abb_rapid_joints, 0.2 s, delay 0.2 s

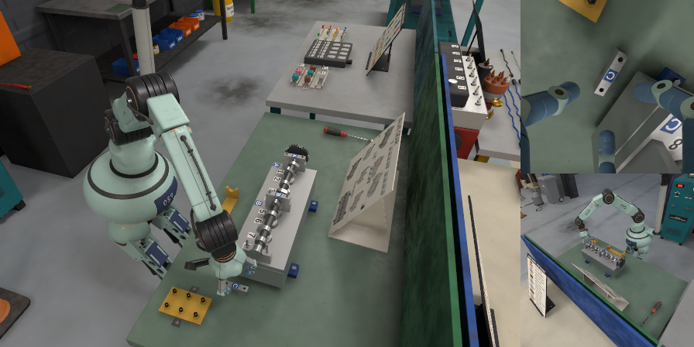R joints 36 40 82 16 59 -136, 450 -296 106, -1 19 -98, -1 98 19, 59, tips 0 -38 147, 33 19 146, -33 19 146. Torso joints 266. Base. Camera 714 -770 945, -26 70 -66, 94 33 -2
MoveAbsJ [36.3,39.9,82.2,15.9,59.4,-136.2], vmax, fine, tool0;
g_MoveTo 59.5;
Set_thumb [0.0,-38.1,146.5];
Set_index [32.6,18.6,146.2];
Set_middle [-32.7,18.5,146.2];
Set_torso [265.8];
Set_base [0.0,0.0,0.0];

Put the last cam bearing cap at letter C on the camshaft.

MoveAbsJ [36.0,41.2,86.9,16.9,53.3,-137.7], vmax, fine, tool0;
Set_thumb [0.0,-38.0,146.3];
Set_index [32.7,18.5,146.2];
Set_middle [-32.8,18.5,146.1];
